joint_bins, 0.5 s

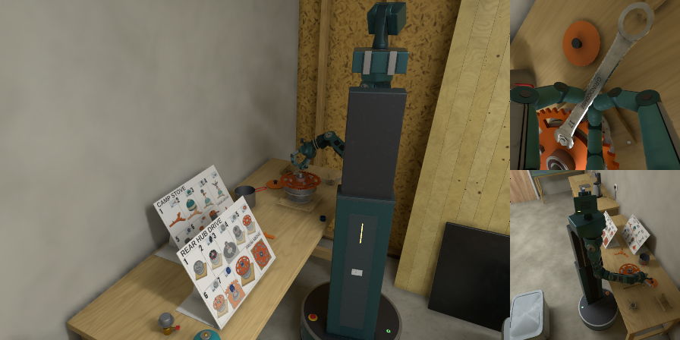R joints -39 -2 106 56 -66 116, 290 347 137, -1 44 -90, 11 -89 -44, 9, tips 0 -23 138, 6 4 135, -7 4 136. Torso joints 813. Base. Camera -1579 81 996, 87 24 -42, 26 -97 -2

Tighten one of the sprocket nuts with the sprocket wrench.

124 110 146 108 156 152 0 128 128 128 128 128 128 128 128 128 128 128 128 128
